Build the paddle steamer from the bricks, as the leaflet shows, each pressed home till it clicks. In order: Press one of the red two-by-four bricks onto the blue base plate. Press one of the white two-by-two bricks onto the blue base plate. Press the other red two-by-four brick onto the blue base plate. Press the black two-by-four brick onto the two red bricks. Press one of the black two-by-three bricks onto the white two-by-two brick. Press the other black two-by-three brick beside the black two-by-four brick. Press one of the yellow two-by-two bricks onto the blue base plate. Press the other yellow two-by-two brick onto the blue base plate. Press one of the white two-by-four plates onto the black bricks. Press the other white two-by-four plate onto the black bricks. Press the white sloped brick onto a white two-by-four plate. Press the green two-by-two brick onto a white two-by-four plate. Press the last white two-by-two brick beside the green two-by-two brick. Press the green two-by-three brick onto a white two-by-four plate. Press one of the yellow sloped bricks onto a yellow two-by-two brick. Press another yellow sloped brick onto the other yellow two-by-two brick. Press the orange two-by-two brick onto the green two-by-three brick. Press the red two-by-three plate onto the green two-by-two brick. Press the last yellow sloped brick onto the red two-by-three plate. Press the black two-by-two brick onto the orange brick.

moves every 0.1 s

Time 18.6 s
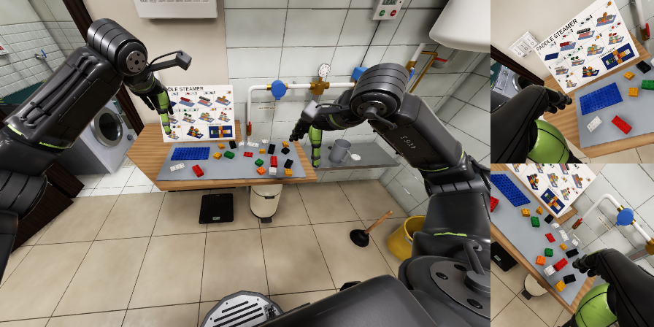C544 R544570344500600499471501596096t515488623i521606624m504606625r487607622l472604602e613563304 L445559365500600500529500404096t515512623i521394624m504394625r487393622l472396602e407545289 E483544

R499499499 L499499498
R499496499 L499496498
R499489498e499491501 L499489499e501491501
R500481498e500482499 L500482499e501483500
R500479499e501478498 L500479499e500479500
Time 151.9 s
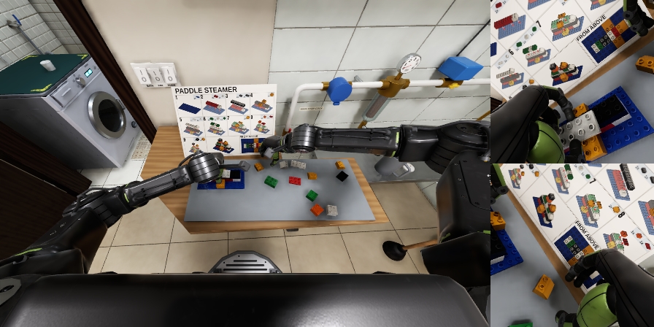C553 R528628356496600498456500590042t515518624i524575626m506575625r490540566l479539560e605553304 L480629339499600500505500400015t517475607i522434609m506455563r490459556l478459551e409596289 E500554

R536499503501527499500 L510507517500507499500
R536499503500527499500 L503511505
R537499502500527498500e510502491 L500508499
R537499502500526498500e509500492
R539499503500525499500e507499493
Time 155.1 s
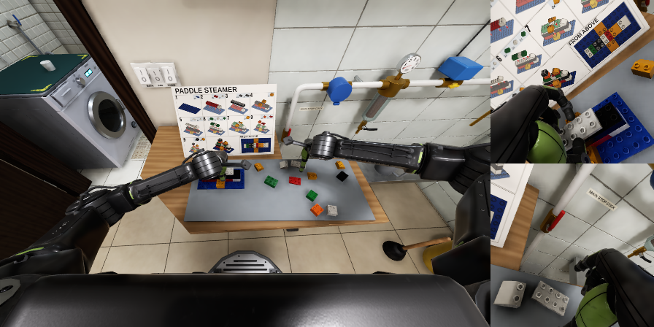C553 R563633359500600501531499595060t515496624i515598625m506544575r490540566l479539560e615558294 L481632342500600501502501400016t522475607i522434609m506455563r490457556l478458551e410596290 E500554

R500496499t500514498i500487500 L495501499500497500500
R499494499t500510492i500487489 L497502500
R499495499t501512485i500486484 L499503500
R500499499t501510486i501489485 L500504499
R500503499t501506494i501497497 L500503499
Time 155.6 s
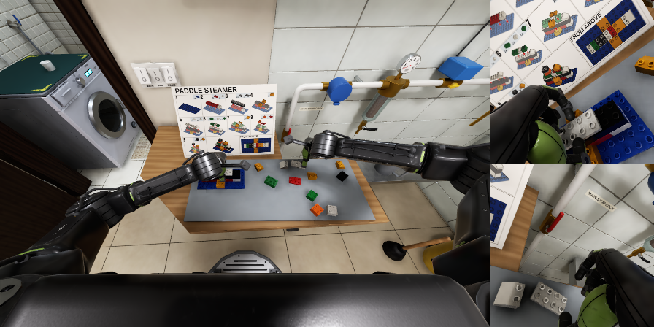C553 R563632359500600501531499595031t516515611i515578610m506544575r490540566l479539560e615558293 L480634342499600500504500400015t522475607i522434609m506455563r490457556l478458551e410597289 E500554

R500505499t500508495i501494496m500500498r500500499l500500499
R499505500t500502498i500498498m500500499r500500501l500501500 Lt502482492i499519489
R499506500t500501497i500499497r500500501
R499506499i500501500m500500501
R500505499
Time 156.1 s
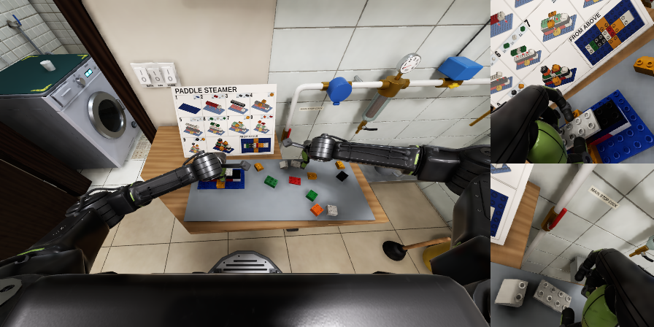C553 R563636359500600501531499595026t516519606i516575608m506544574r490540566l479540560e614559294 L480634342500600500503500400015t523475607i521434609m506455563r490457556l478458551e410597289 E500554

R500505499l500499500e499498502 L498500499
R499505499e498498503
R499503499500500500500e499501501
R499502499
hold
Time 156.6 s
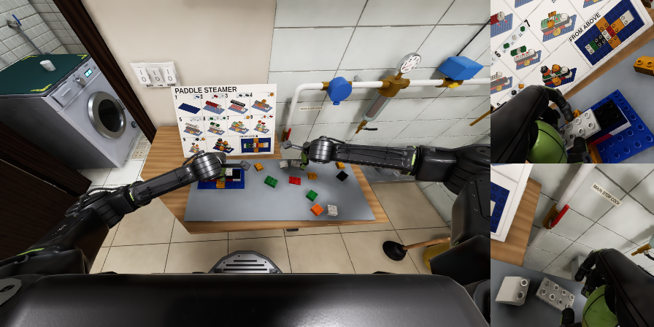C553 R563638359500600500531500595026t516519606i516575608m506544574r490540566l479539560e614560294 L480634342500600500503500400015t523475607i521434609m506455563r490457556l478458551e410597289 E500554

hold
hold
R496501502500499500500 Lt500490496i499510495
R494504504 Lt499500500i500501500
R495514502 L499499499t500502500i500498500
R498522500 L499498499t500505500i501496500
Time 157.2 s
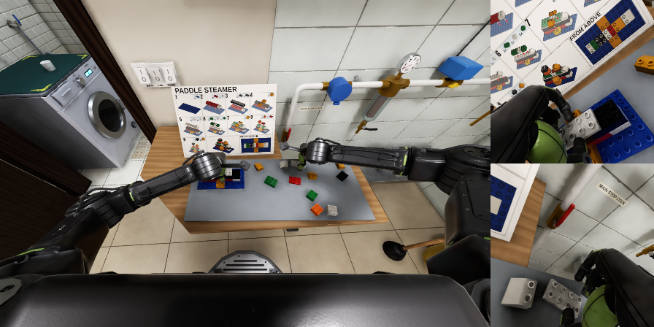C553 R562643360500600500530500595026t516519606i516575608m506544574r490540566l479539560e612561296 L480634342499600500504500400017t523476607i520433609m506455563r490457556l478458551e410597289 E500554

R500519499 L500495499t498506500i499491500m500501503r500501502l500501501
R499510499 L500491499t496503499i498494499m500501506r500503504l501502505
R499505499 L502484499t495501499i497497499m500500507r500501505l500501503
R500503499 L503480498m500500506r500501503l501502505
R500502499 L504482498t497500500m500500505r500500502l501501504
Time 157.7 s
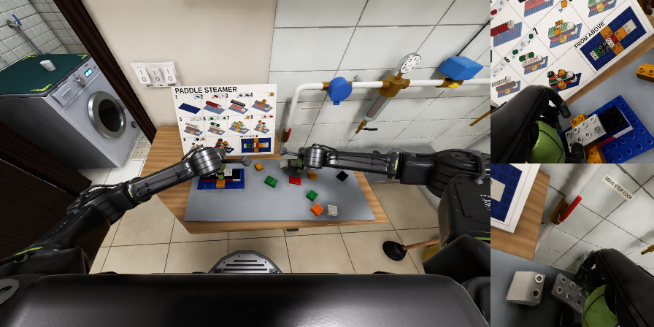C553 R562648361500600501530499595025t516519606i516575607m506544574r490540566l479539560e611565296 L481628342499600500504500400024t518480606i517426608m506456571r490459561l478460556e411595291 E500554

Rt501500500 L504487498i499500500m500500504r500500502
L503493499r500500502
R500501499 Lr500500502l500500502
Lr500500502
Rt502500501 Lr500500502
Lt500499500
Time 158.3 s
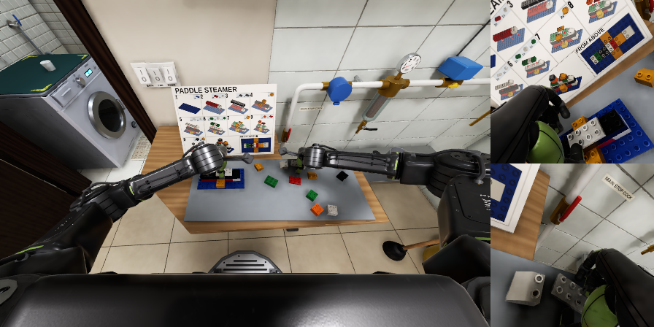C553 R562648361500600501530499595025t517519606i516575607m506544574r490540566l479539560e611565296 L482625342499600500504500400024t516480606i517426608m506456574r490459565l478461560e412595292 E500554

Rt501500501 Lt512493503i500493503m500500507r500500502
Lt536475501i501467508m498490532r500501516l501501506
Ri499501501 Lt548456491i504450502m497447551r496476548l497492530
Lt538441475i508444486m498403528r493425548l487459543
Lt509440466i508466485m500403494r493403518l478425523
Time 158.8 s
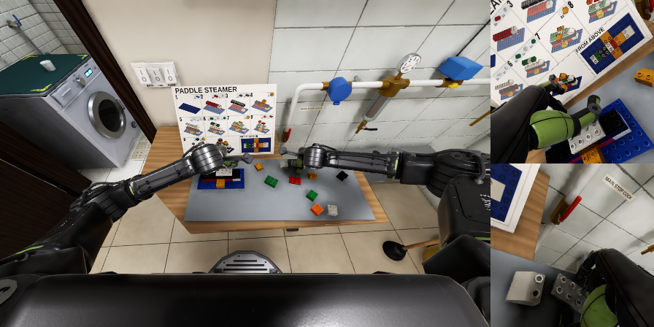C553 R562648361500600500530500595025t517519606i516575607m506544574r490540566l479539560e611565296 L482625342499600500504500400038t571429594i522368606m503383625r484413621l470439601e412595292 E500554

Lt491458474i506483488r496420483l483427496
Lt493480484i503496497m501489492r500471486l494465489
Lt493497500i498509508m500505504r500494495l501490493
Lt495514510i492538525m499542519r501525515l501504503
Rt500500501 Lt486529515i491570527m500586502r504568512l507539511
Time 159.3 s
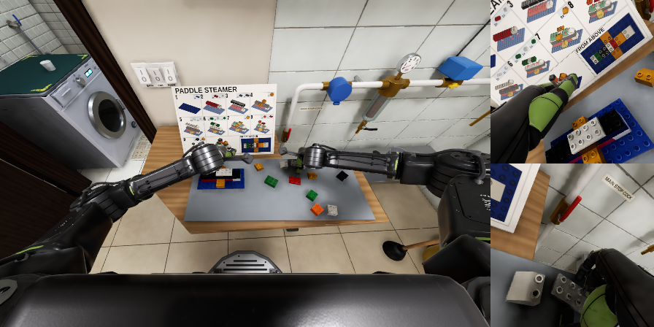C553 R562648361500600501530500595025t517519606i516575607m506544574r490540566l479539560e611565296 L482625342499600500504500400012t557406583i520382618m503378622r483376613l460387594e412595292 E500554

Ri500502501 Lt476540508i495576514m502592466r507592478l515572493
Lt468542496i499555501m503559450r506570452l516567466
Rt500500501 Lt476529494i501527496r504529453l518532457
Rt499500500 Lt487516495l507506474
Rt499500500i499502501 Lt494507499m500501496r500500492l500500492
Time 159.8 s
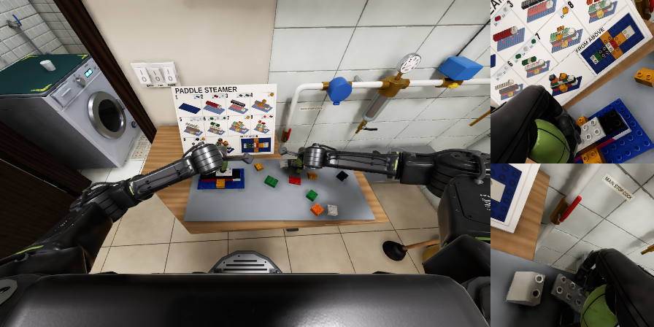C553 R562648361500600500530500595025t516519607i516575608m506544574r490540566l479539560e611565296 L482625342499600500504500400000t524453582i517449625m506456576r490460568l478461561e412595292 E500554

Rt501506500i501495501 Lt497503498l500500498
R500502499t501512500i501488501 L499504500i500502499m500500499l500500499
Ri501488500 L498508500
R499503497i501494500 L498509500t499500500e497500498
Rt500497499i501497498r500500499 L499507499i500501500
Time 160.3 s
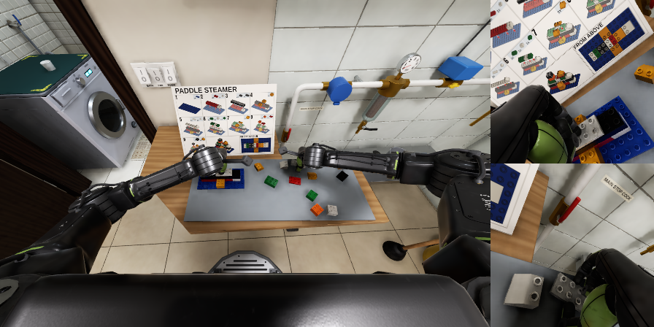C553 R562647361500600501531499595015t517527607i517569609m506544574r490540566l479539560e611565296 L481629342499600500504500400000t521456580i517452624m506457574r490460566l478461560e411595291 E500554

Rt500504497i502490495m500500497r500500497l500501498 L499508499i500500501
Rt501511494i503483491l501500497 L499511499i500502500
R499497497t501514495i503483492m500500497r500500497l501501497 L499514498i500498501
R500490497t502517494i504481492m500500497r500500497l501501497 L500516497
R500481498t502518493m500500497r500500497 L500517496
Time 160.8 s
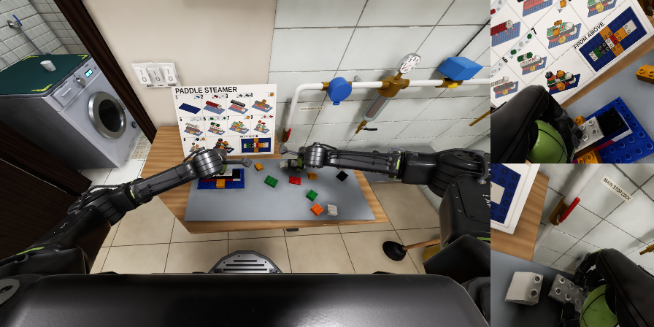C553 R562645361500600500530500595015t517525607i521566608m506544570r490540562l479540556e611565297 L481631344500600503504503400000t521456580i518457623m506457574r490460566l478461560e411596291 E500554

R500477495i502481491m500500497r500500497l500500498e507487497 L500519495i499495502
R500480488m500500497r500500497l500500498e508488495
R500487482e510492492 L500516494
R500493482t502519491m500500497r500501497l500501498 L500511494i498491503
R500497485 L500505494
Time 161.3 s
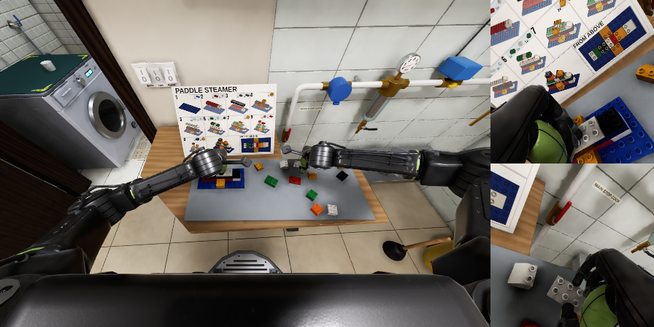C553 R562638353500600501530499595015t518525608i517566608m506544566r491540558l479541553e615560293 L481631344500600502504502400000t521456581i518456623m506457574r490460566l478461560e411596291 E500554

R499498491t501519490m500500497l500501498 L500499495i498490503
Rm500501498r499501499 L500493496i499493502
L500487498i499494502
L499483499i499495502
Rm500500499r500502499 L500488499i500503499
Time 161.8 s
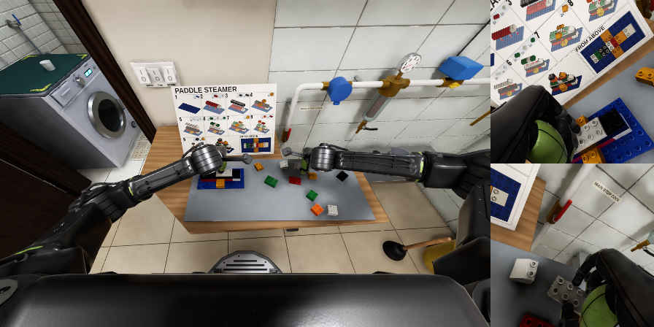C553 R562638351500600500530500595016t518525608i517566608m506545563r490541556l478541551e616560292 L481625342500600500504500400000t521456581i516446626m506457574r490460566l478461560e412595292 E500554

hold
Li501504499
Li500499501
R499498499 L498498498
R496492499 L494494497i500499500
R491485498500499500500 L488490495e488492498
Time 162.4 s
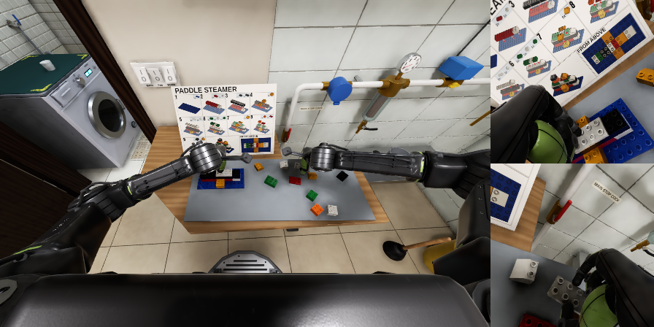C553 R562637351500600500530500595016t518525608i518566608m506545562r490543556l478541551e616559292 L481625342499600500504500400000t521456581i518453624m506457574r490460566l478461560e411594292 E500554

R478481497500497500500 L476490490
R465480496500496500500 L464492486
R455484495500495500500e477499523 L456496483500501500500i499498501
R450489495500494499500e472501526 L454498482
R449494494500493500500e467503526 L453499482500501500500
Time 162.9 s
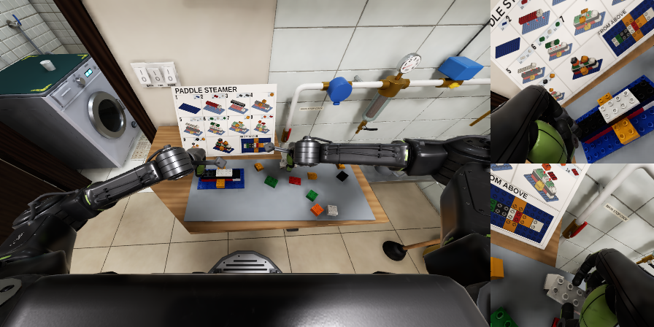C553 R546629350500600500524500597016t518525608i518566608m506545562r490543556l478541551e607558301 L465621336499600501503501400000t521456581i517453624m506457574r490460566l478461560e393588281 E500554

R449496494500493500500e466504524 L453499482500502500500
R450498494500493500500e464506522 L454499482
R449499494500492500500e463506520 L454499482500501500500
R449500494500492500500e461505518 L454498482500501500500
R450499494500493501500e460506515 L455498482
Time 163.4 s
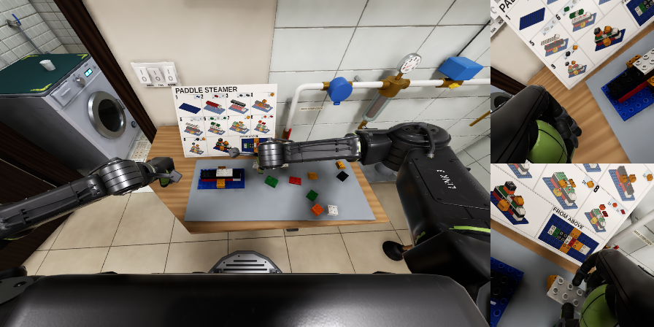C553 R515628347500600500509500600016t518525608i518566608m506545562r490543556l478541551e588561313 L437621326500600501500501400000t521456581i517452625m506457574r490460566l478461560e374568257 E500554

R450499494500493501500e459505513 L458499484500501500500
R451499494500492500500e458504511 L463501485
R451498495501492500500e458504508 L474503489
R450499495501493500500e455503506 L486504494
R450499495500494501500e455503503 L495503498500501501500
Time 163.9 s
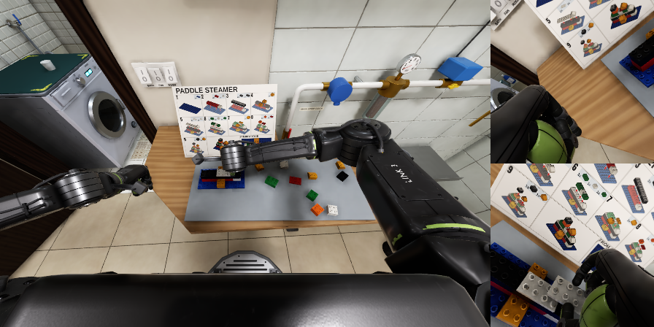C553 R488628345500600500495500600016t518525608i518566608m506545562r490543556l478541551e565563318 L421623320500600501500501400000t521456581i517452625m506457574r490460566l478461560e369547244 E500554

R451500494500494501500e456504500
R454500494500495501500e459507497
R461503494500496500500e464516493 L501499498
R477507496e478520492
R492510498e491518493
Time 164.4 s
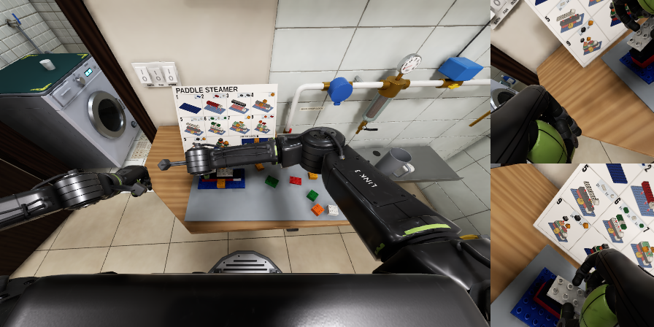C553 R466630342501600499487501599016t518525608i518566608m506545562r490543556l478541551e546569316 L420623319499600500499500400000t521456581i517452625m506457574r490460566l478461560e369547244 E500554

R500507500501500501500
hold
hold
hold
hold
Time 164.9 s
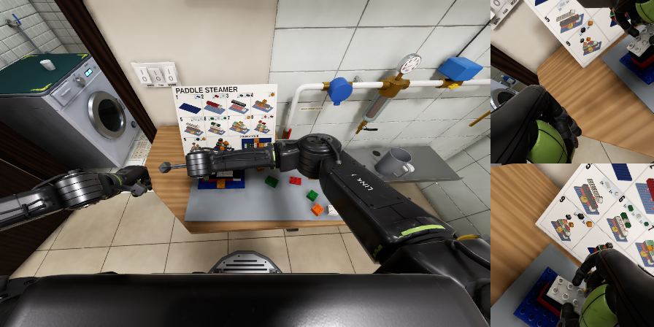C553 R466632342500600500487500599016t518525608i518566608m506545562r490543556l478541551e546572315 L420623319499600500499500400000t521456581i517452625m506457574r490460566l478461560e369547244 E500554

hold
L502498500
R502499499
L502499499
R502499499 L502499499
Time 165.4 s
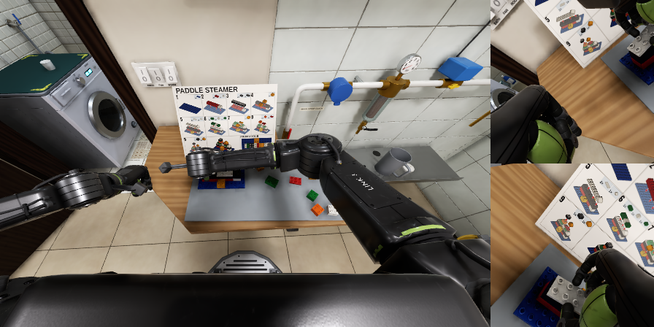C553 R466632342500600500487500599016t518525608i518566608m506545562r490543556l478541551e546572315 L420623319499600500499500400000t521456581i517452625m506457574r490460566l478461560e369547244 E500554

Rt500519489i503482491
hold
R501497499
R501494499e499503499
R501493500499500504500e506511497
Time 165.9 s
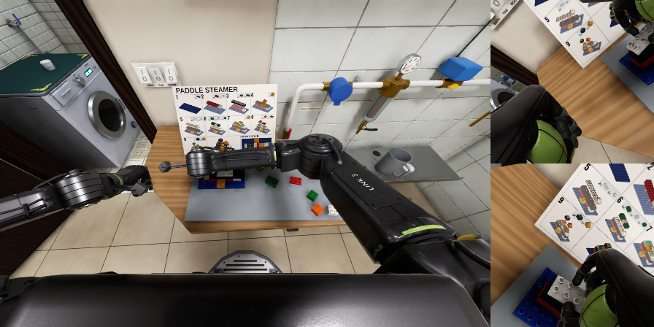C553 R466630342499600500487500599015t518526607i517567610m506545562r490543556l478541551e547572315 L421623319499600500499500400000t521456581i517452625m506457574r490460566l478461560e369548244 E500554

R502497501497500511500e516516496
R502500501496501515500
R502500501496501517500t500517491i504480488
R501502501497500514500
R501507500
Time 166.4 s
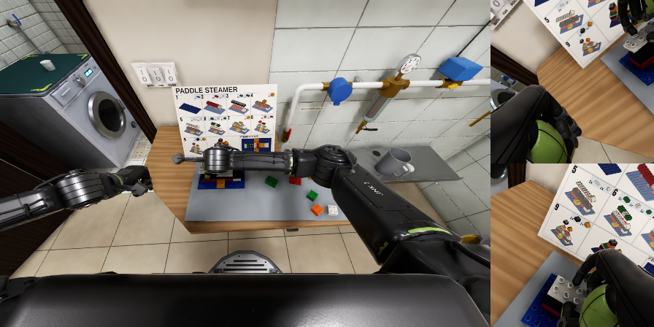C553 R465631343476597494488503599015t518526607i517567610m506545562r490543556l478541551e557580313 L421623319499600500499500400000t521456581i517452625m506457574r490460566l478461560e369548244 E500554

R501508499500500502500
R502506499
R502504499
R502504499
R501503499
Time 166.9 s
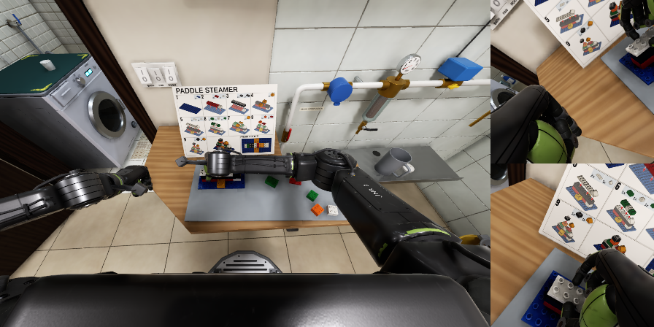C553 R465634343474596494487503599015t518526607i517567610m506545562r490543556l478541551e558582312 L420623319499600500499500400000t521456581i517452625m506457574r490460566l478461560e369548244 E500554

hold
hold
R503501498500502500500
R504501497500505500500
R503501498
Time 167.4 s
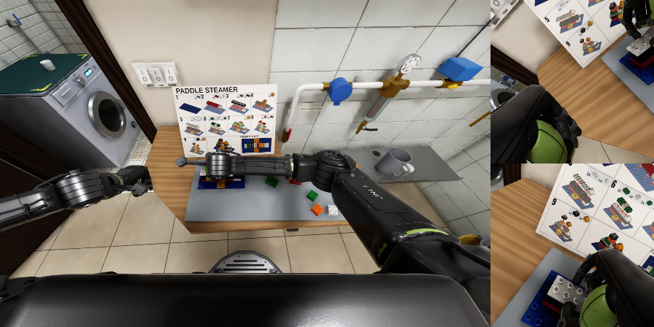C553 R466635343474596495491502600015t518526607i517568609m506545562r490543556l478541551e558583311 L421623320499600500499500400000t521456581i517452625m506457574r490460566l478461560e369548244 E500554

R502501499
R501501498499499500500
R501502496499498500500
R501502497500498499500
R501502498
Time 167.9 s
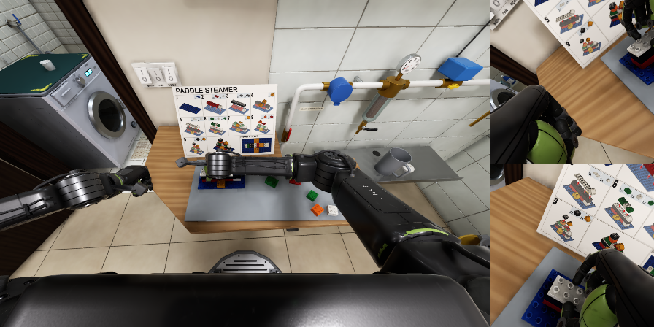C553 R466635342474596495490503599015t518526607i517568609m506545562r490543556l478541551e558583311 L421623319499600500499500400000t521456581i517452625m506457574r490460566l478461560e369548244 E500554

R501503499
Rt499517492
hold
hold
R502501498t500509497i502489496
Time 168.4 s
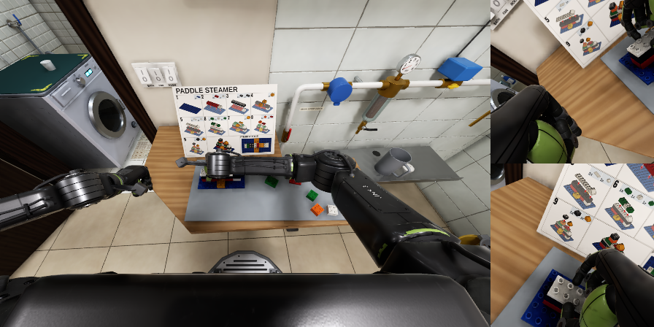C553 R466635343474596495489503599015t518525607i518567609m506545562r490543556l478541551e558583312 L420623320499600500499500400000t521456581i517452625m506457574r490460566l478461560e369548245 E500554

R502499498t500501500i500500501
Rt500498500i500502500
R501498498t499495501i499505500
R501495498t499493500i499508499m500499503r500499502l500499502
R500491499500500498500t499496499i499506499m500499507r500497503l501497503e497492504
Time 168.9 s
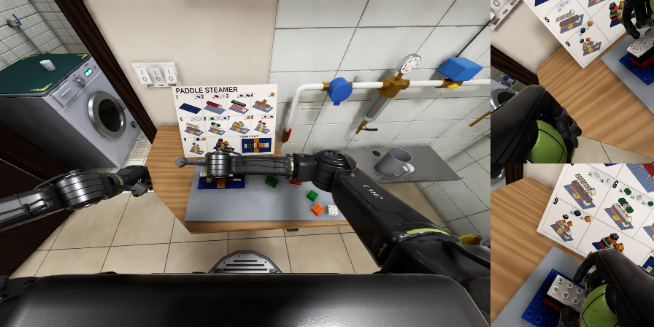C553 R466634342475597494489503599024t517520608i517573608m506544564r490542557l478541552e558582312 L421623319499600500499500400000t521456581i517452625m506457574r490460566l478461560e369548244 E500554

R499484499503500486500t499499499i499502499m500498507r500498506l500498505e477479509
R498479498506499475500m500499507r500499504l500499503
R499479497505499480500m500500505l500500502
R502485497m500501504r500500502l501500502
hold
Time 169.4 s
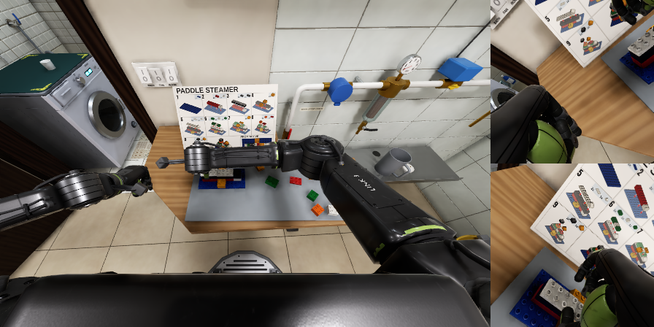C553 R467626342500600500489500599024t517520607i516574608m506543574r490540562l479539557e548573315 L421624319499600500499500400000t521456581i517452625m506457574r490460566l478461560e370548244 E500554

Rr500500502
Rr500500502l500500502
R500499499r500500502
Rr500500502
hold
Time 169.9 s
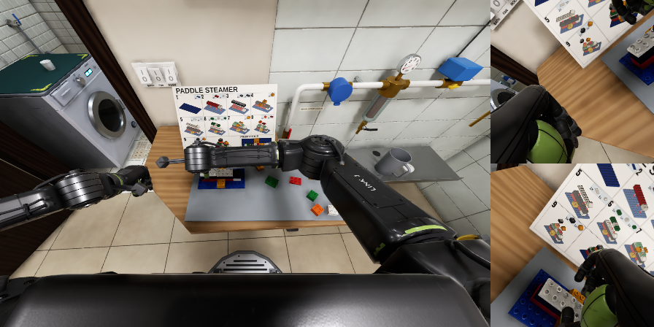C553 R467626342500600500489500599024t517520607i516574608m506544574r490540565l478539559e548573315 L421623319499600500499500400000t521456581i517452625m506457574r490460566l478461560e369548244 E500554

Rt504502501i500503502m500500501
Rt525515503i500518507m499499515r500499507l500500502
Rt544535496i502542506m497529545r498506532l500499513
Rt546553483i504559491m497581544r494546553l493522540
Rt524561469i508546485m499602514r488595530l483565536
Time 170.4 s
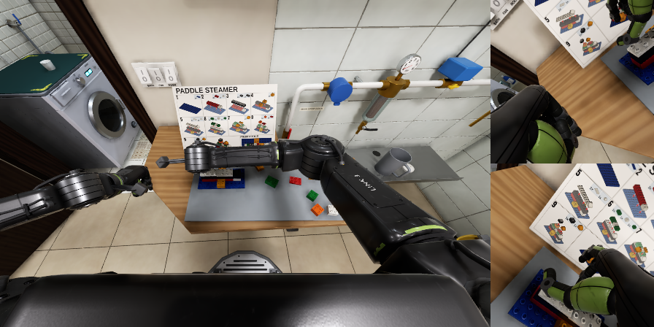C553 R467626342500600500489500599035t567561600i519627610m503595627r483562614l477547590e547573315 L421623319499600500499500400000t521456581i517452625m506457574r490460566l478461560e369548244 E500554

Rt499552468i509523487m501576486r490593501l479581510
Rt488532478i507509492r499555482l487557490
Rt492512491i502500500m500507494r501513491l497521488
Rt496495506i494479517m499479513r502493505l501502499
Rt493479514i490446529m499431515r504458517l503479512
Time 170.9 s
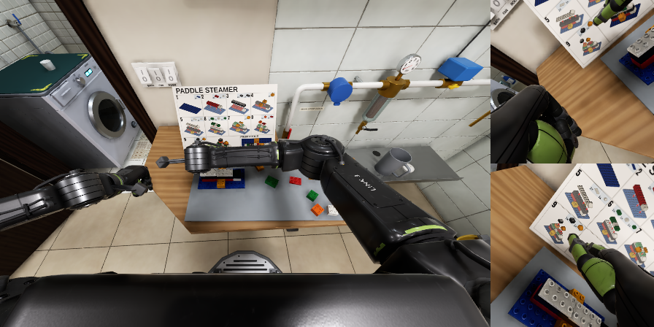C553 R467626342500600500489500599024t561601575i524636605m504643612r480636606l460617591e547573315 L421623319499600500499500400000t521456581i517452625m506457574r490460566l478461560e369548244 E500554

Rt482465514i493420522m501404482r508416497l510442509
Rt470457503i497430507m503424454r509416461l516426479
Rt470462494i500460497m502466455r506449451l513447458
Rt479475493i500489498l509480462
Ri500498499m500499493l503498483
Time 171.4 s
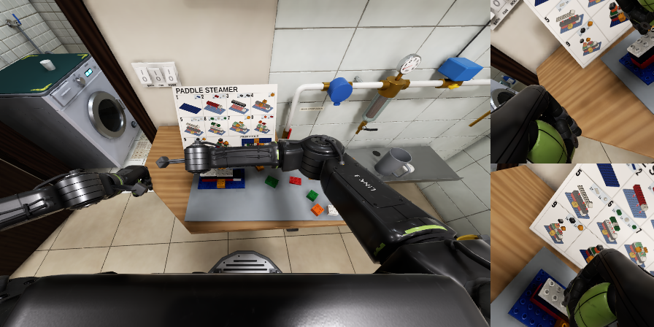C553 R467626342500600500489500599000t523547582i517552626m506544577r490540572l477538563e547573315 L421623319499600500499500400000t521456581i517452625m506457574r490460566l478461560e369548244 E500554

Ri500498500m500500497r500499494l501500495
R500501500i500496499r500500495
R499505500i501496499r500500496
R499508500i500498499
R500508500i500499500
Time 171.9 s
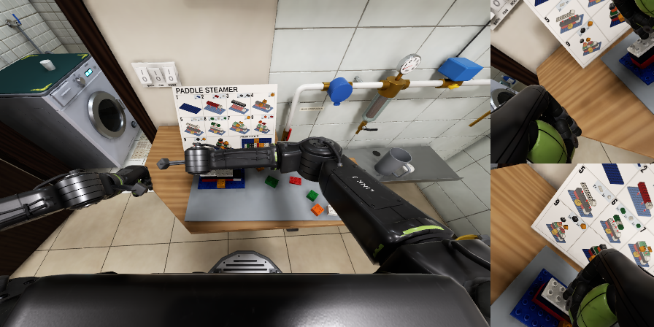C553 R466629342500600500489500599000t522545581i517547624m506544574r490540566l478539560e547574314 L421623319499600500499500400000t521456581i517452625m506457574r490460566l478461560e369548244 E500554

R501507500
R501509499i500499500
R501511499e498512495
R501515498i500502501e498516493
R501516497i499504501e498514494
